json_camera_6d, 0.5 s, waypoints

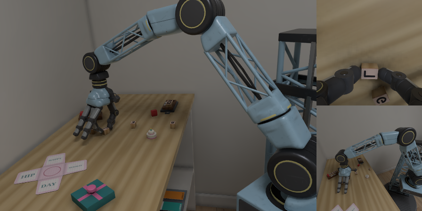R -226 90 1126, 5 95 32, -64 28 -72, 26, tips 0 -25 176, 30 124 157, 0 24 178, -30 121 161. Base. Camera 496, -9 -93 -35
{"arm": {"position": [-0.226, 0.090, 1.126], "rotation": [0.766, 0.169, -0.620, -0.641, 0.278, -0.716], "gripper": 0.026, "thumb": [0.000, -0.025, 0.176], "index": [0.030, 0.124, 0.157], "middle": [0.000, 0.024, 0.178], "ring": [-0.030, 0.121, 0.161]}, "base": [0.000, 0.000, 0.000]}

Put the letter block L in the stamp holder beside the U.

{"arm": {"position": [-0.227, 0.087, 1.125], "rotation": [0.765, 0.171, -0.621, -0.642, 0.276, -0.715], "gripper": 0.008, "thumb": [0.000, -0.017, 0.173], "index": [0.030, 0.115, 0.164], "middle": [0.000, 0.011, 0.173], "ring": [-0.030, 0.113, 0.167]}, "base": [0.000, 0.000, 0.001]}
